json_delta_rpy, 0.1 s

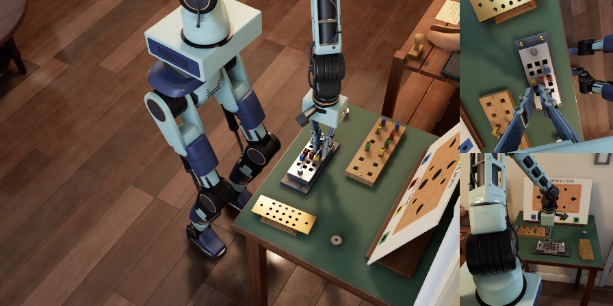R 455 -49 52, 1 1 -100, -99 -11 -1, 15. Base. Camera 919 -888 1163, -45 47 -76, 77 63 -6

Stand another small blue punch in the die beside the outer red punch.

{"arm": {"position": {"x": 2.6, "y": 6.5, "z": 11.4}}}
